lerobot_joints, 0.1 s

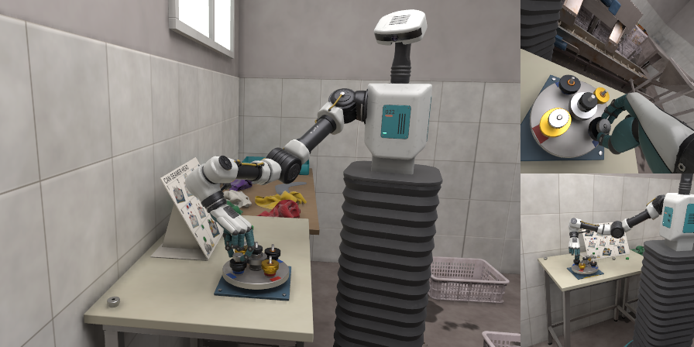R joints 45 27 54 57 -105 -92, 519 -366 948, 0 1 -100, 9 100 1, 24, tips 15 28 125, 23 68 125, 6 67 125, -10 40 66, -21 39 59. Torso joints 450. Base. Camera 1445 43 1379, -92 -35 -20, -36 93 2
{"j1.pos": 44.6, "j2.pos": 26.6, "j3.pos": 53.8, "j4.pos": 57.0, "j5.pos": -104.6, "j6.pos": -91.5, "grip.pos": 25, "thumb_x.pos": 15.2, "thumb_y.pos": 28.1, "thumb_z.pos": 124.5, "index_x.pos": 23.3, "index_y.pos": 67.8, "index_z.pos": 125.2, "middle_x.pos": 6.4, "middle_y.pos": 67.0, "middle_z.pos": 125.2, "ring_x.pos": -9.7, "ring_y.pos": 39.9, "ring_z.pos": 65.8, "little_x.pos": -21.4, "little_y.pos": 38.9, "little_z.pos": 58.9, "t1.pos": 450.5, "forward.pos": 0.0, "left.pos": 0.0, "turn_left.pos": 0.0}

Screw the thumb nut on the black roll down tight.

{"j1.pos": 40.1, "j2.pos": 27.9, "j3.pos": 60.9, "j4.pos": 59.4, "j5.pos": -101.1, "j6.pos": -82.6, "grip.pos": 9, "thumb_x.pos": 16.1, "thumb_y.pos": 38.0, "thumb_z.pos": 122.0, "index_x.pos": 23.2, "index_y.pos": 62.7, "index_z.pos": 124.5, "middle_x.pos": 6.4, "middle_y.pos": 62.1, "middle_z.pos": 123.4, "ring_x.pos": -9.7, "ring_y.pos": 39.9, "ring_z.pos": 63.3, "little_x.pos": -20.4, "little_y.pos": 38.8, "little_z.pos": 56.4, "t1.pos": 450.4, "forward.pos": -0.1, "left.pos": 0.0, "turn_left.pos": 0.0}
